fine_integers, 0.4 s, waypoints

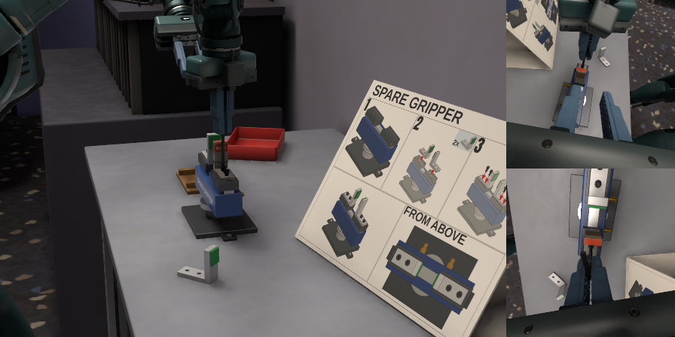R 451 34 193, 1 0 -100, 95 32 1, 5. L 435 173 264, 0 -81 -58, -100 1 0, 26. Base. Camera 144 -1207 541, 27 91 -31, 96 -28 0
45149,3355,19300,18267,25491,35,460,43492,17348,26411,16428,-16554,8522,2575,0,0,0

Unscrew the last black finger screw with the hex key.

45157,3344,18793,18222,25542,42,0,43504,17318,26389,16429,-16554,8521,2575,-2,0,-2
